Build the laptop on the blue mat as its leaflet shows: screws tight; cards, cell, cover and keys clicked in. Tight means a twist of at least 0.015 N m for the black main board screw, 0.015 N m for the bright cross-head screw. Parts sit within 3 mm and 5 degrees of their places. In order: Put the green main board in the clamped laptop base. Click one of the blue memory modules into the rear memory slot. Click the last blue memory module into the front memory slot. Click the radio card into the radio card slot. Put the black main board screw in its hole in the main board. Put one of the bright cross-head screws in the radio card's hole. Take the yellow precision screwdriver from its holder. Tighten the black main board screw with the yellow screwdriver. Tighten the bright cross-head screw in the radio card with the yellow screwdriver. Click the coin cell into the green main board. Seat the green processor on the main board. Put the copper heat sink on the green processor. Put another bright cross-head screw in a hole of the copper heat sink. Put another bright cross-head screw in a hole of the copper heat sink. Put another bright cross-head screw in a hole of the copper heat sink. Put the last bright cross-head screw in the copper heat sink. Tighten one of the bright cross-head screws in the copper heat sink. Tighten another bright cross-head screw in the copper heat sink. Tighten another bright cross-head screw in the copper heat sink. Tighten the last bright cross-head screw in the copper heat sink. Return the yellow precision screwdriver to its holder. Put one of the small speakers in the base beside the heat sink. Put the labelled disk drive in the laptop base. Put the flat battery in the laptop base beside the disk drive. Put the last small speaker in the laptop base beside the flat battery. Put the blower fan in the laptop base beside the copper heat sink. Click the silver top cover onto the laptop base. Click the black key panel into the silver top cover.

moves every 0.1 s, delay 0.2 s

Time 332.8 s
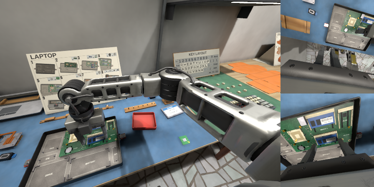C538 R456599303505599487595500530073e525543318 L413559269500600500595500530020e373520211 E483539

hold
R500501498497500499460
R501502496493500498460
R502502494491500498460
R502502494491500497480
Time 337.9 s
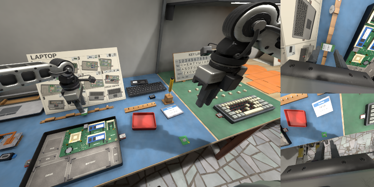C538 R551559312500600500596500529019e615529290 L427596342500600500529500404046e401526276 E483539

L499507500
L499514500
L499516500
L500512500
L500506500
hold
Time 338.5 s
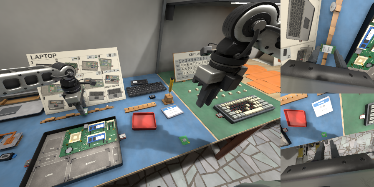C539 R551559312500600500596500529019e616529290 L427600342500600500529500404046e401528276 E483539

hold
L500501500499499500460
L500501500499499500460
L500501500500500500490
L500501500500500500490
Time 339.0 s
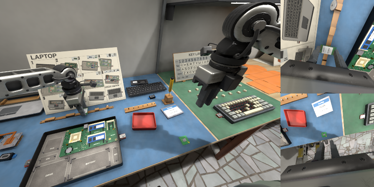C538 R551559312500600500596500529019e615529290 L427602342500600500530500405032e402529277 E483539

L501495499500500500490
L504484497e499486498
L515480491e498484497
L532487482e500488499
L542495475
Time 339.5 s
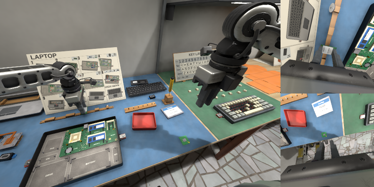C539 R551559312500600500596500529019e616529290 L428599341500600500530500405031e402527276 E483539

L546498473
L546499473
L546499473
L543499475
L538499478
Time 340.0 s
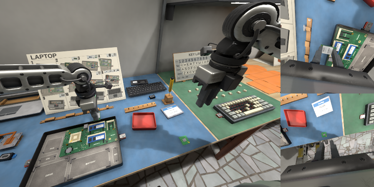C538 R551559312500600500596500529019e615529290 L452595327499600500530500405032e403522277 E483539

L528503484
L515508491
L506509496
L502505499
hold
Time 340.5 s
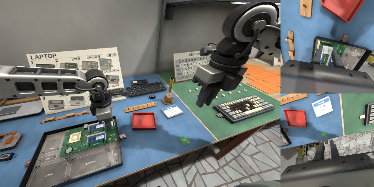C538 R551559312500600500596500529019e615529290 L467597319500600500530500405032e409521281 E483539

hold
L499505501
L499511501
L500512501
L500508501500499500500
